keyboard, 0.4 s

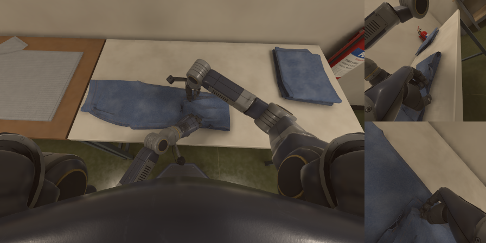R 37 602 399, 2 96 -29, -8 29 95, 0, tips 14 39 126, 22 48 125, 8 53 126, -13 47 122, -28 49 109. L 55 618 241, 22 91 36, -80 38 -46, 25, tips 13 -29 123, 21 -68 125, 4 -69 125, -12 -67 121, -28 -70 110. Base. Head 0 66. Camera 1459, 0 91 41, 100 0 0

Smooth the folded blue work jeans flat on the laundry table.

R> thumb 0 -2 2 index 0 2 1 L> r1 z18 thumb 1 5 1 middle 0 1 0 little 1 0 0
